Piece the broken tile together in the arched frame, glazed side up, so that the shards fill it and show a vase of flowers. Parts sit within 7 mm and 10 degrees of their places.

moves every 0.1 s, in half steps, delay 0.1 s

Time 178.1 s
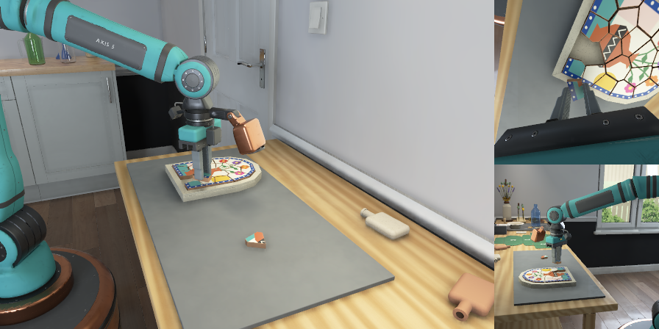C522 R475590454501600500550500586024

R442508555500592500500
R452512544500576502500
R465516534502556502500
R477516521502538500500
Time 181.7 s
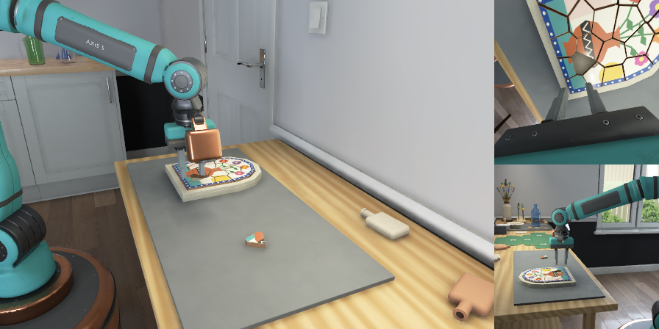C522 R470591455500600500594500535044

R585494372500518500500
R588498368498518500500
R588498368498518500500
R588500368498518498500
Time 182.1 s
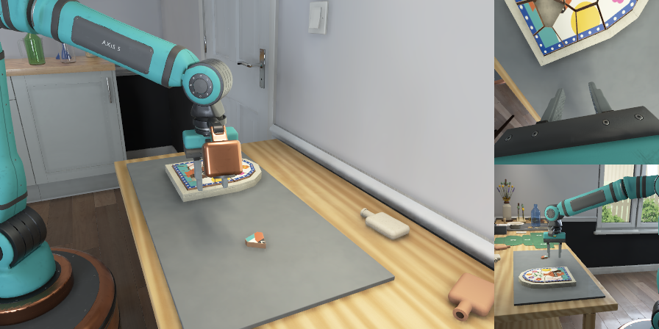C522 R485590434500600501597500526045

R588502368498518498500
R581510378498518498500
R569518393498516500500
R552524418500512500500
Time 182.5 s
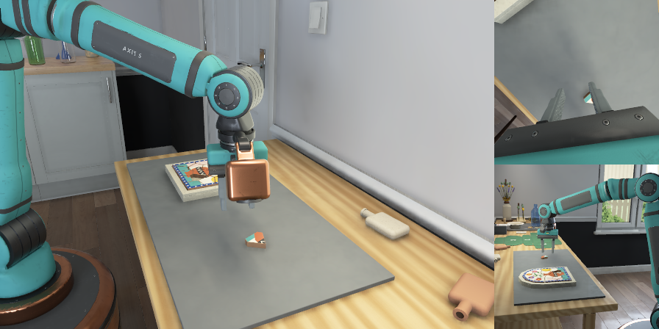C522 R499591413500600500599500516045

R536524442
R523518467500504498500
R509510484
R504504492
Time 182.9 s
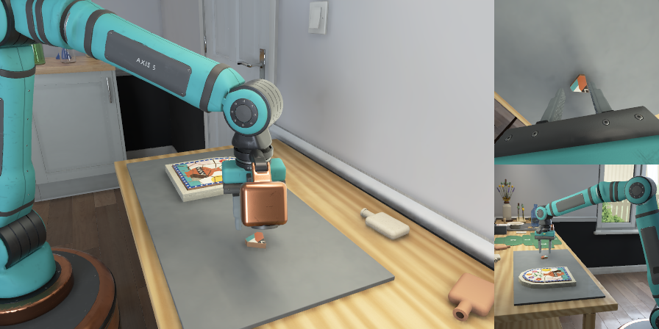C522 R505595403500600501599500512045

hold
hold
hold
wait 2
R498508500498498500500
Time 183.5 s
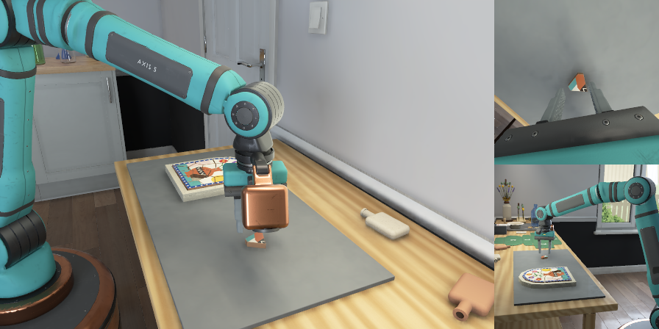C522 R506596403500600500599500511045

R498520500498496500500
R498528500
R498526500
R496518500
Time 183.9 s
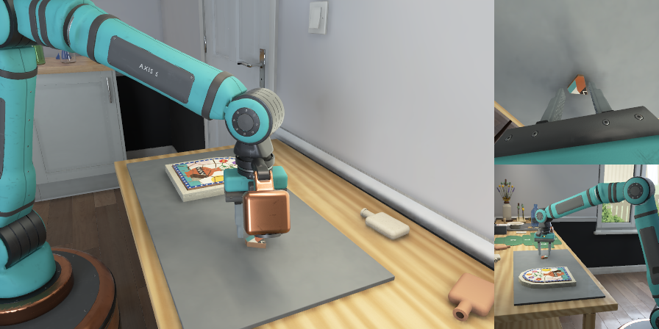C522 R506599403500600500599500513045

R496512500
hold
R498500500500500500487
hold
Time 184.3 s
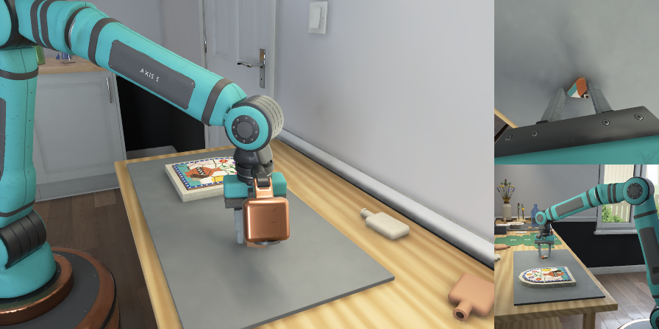C522 R506602403500600500599500513045

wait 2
R498498498
hold
R498496498
R498486500
R496474502
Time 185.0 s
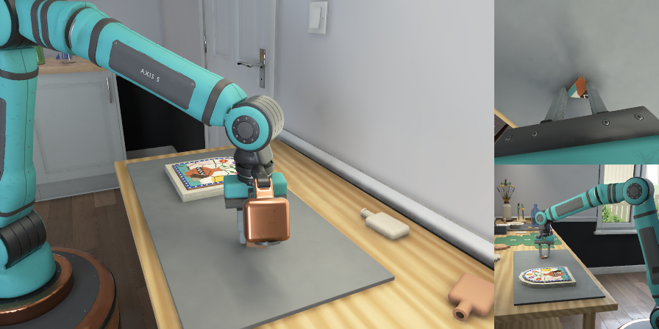C522 R506602403500600500599500513036

R493458512500494500500
R483448525500486500500
R470448547500474500500
R457454570502464500500
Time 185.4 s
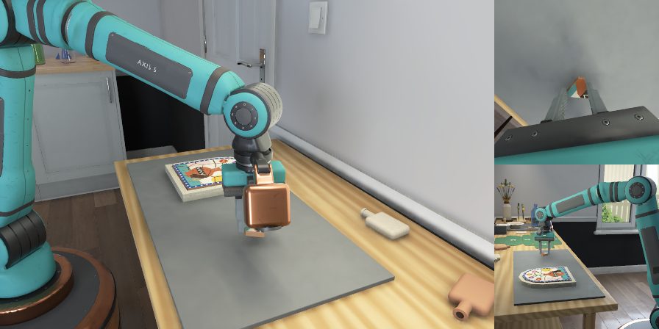C522 R505595405500600499598500518036

R444466597502450500500
R433476617502440500500
R424486629500434500500
R422492634500432500500
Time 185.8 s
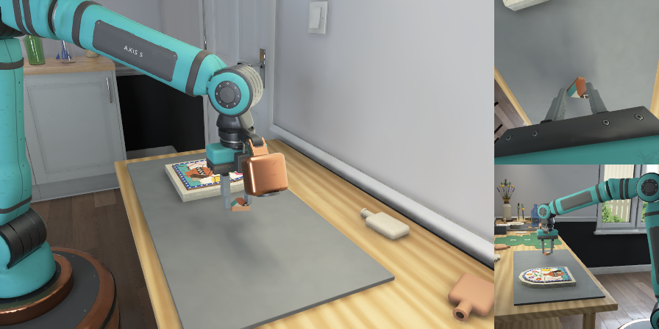C522 R496590421500600500589500545036

R420496636500430500500
R422498636502430500500
R420500636502430500500
R422502634502432500500
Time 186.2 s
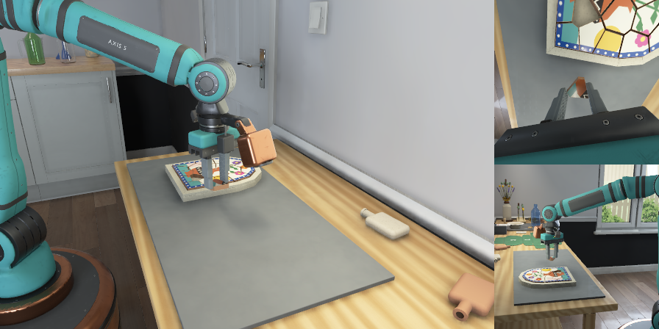C522 R483590443500600499565501576036

R431508617502440500500
R442514599502450500500
R459516570502464500500
R472516547502476500500
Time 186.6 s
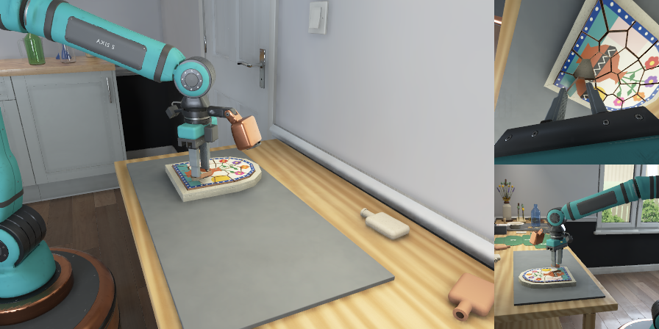C522 R472592462500600499535501594036

R483510525502486500500
R491504512
hold
hold
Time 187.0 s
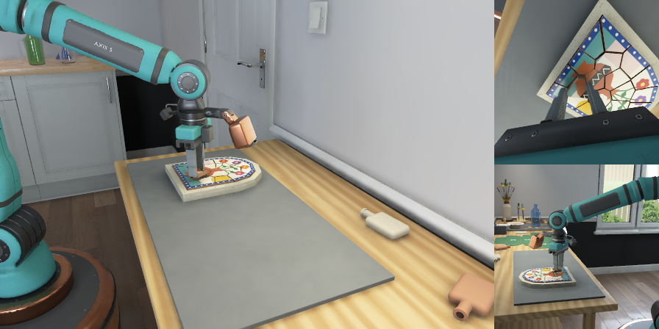C522 R470594467500600500527500596036

R498498500
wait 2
R498502500
R498504498
R498508498
R498510498
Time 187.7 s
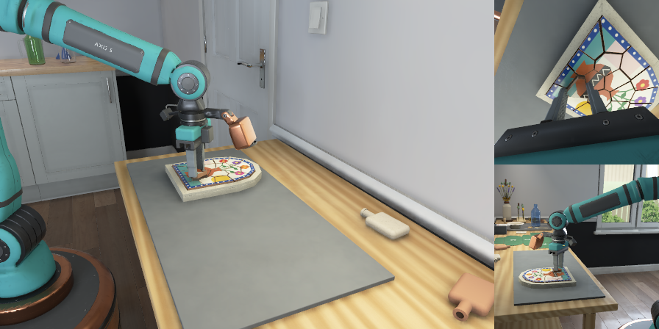C522 R470594467500600500527500596036

R498512500
R498510500
hold
R498500500
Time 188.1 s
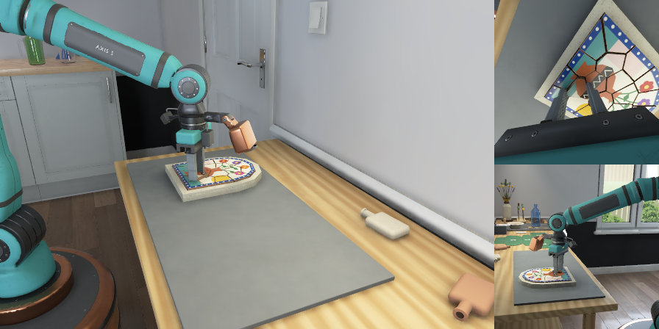C522 R470597467500600500527500596036

hold
hold
R498498500500500500510
R498498500500498500505
hold
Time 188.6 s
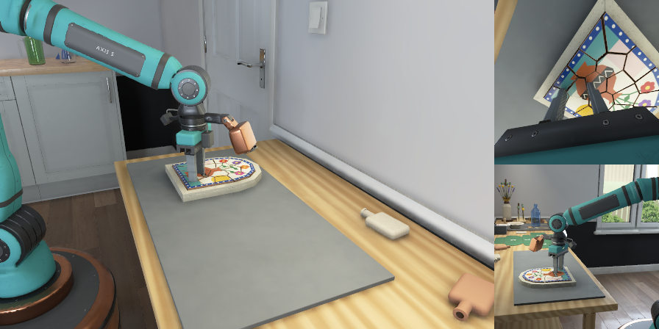C522 R470597467500600500527500596046

hold
R498492500
R498482500
R498466500
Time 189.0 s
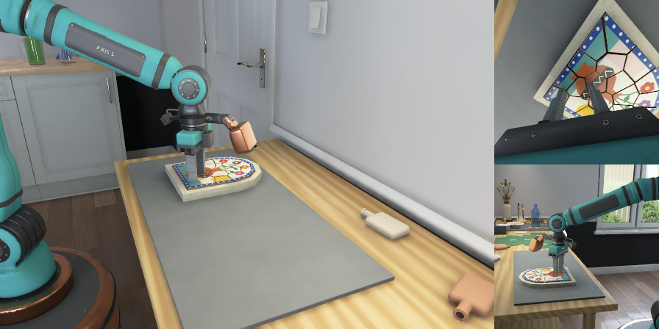C522 R470597467500600500526500596041

R498446500
R500426498500500500540
R504406498500500500540
R508394496500500500540
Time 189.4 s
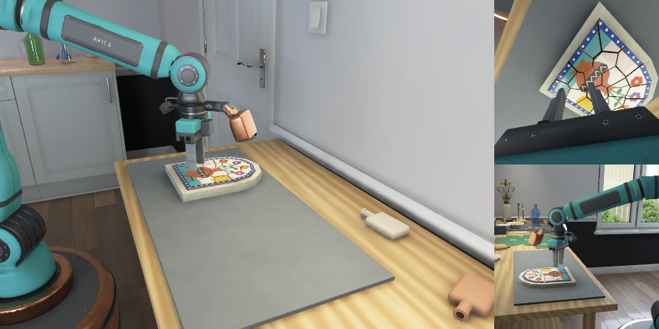C522 R470588467500600500526500596053

R510390496500500500536
R512398495
R510410496
R510430498
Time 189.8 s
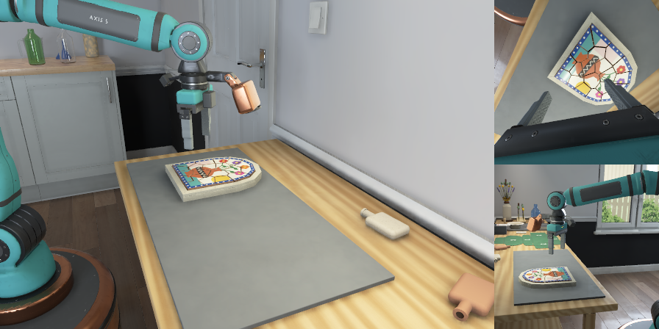C522 R472571466500600500526500596100

R506446498
R504466498
R500480498
hold
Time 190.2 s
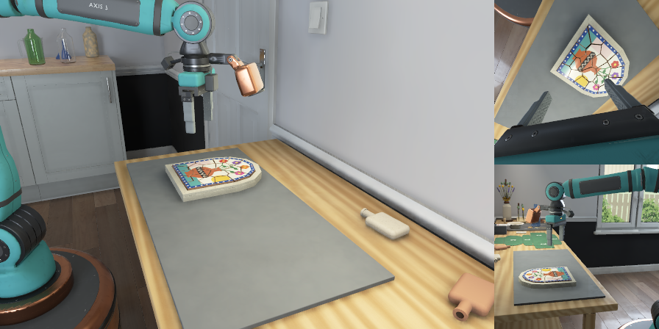C522 R474562466500600500526500596100

hold
hold
R498498500
hold
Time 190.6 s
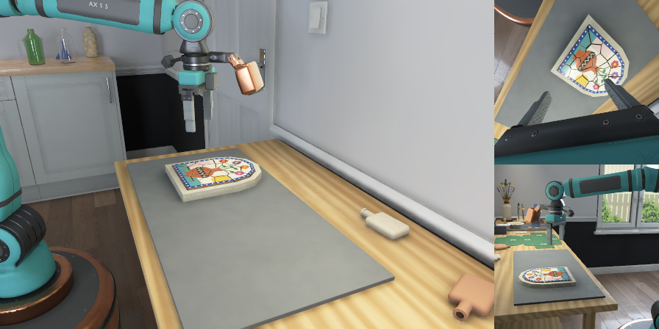C522 R474562466500600500526500596100

hold
hold
hold
hold
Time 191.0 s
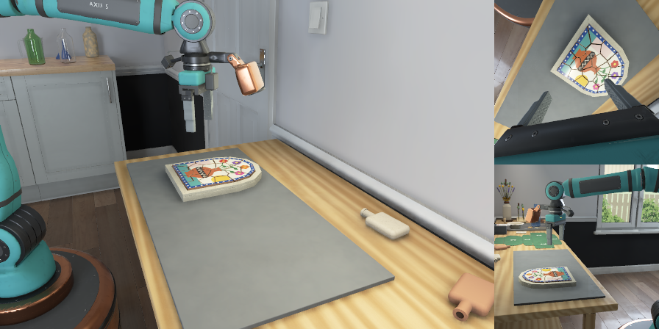C522 R474562466500600500526500596100

done
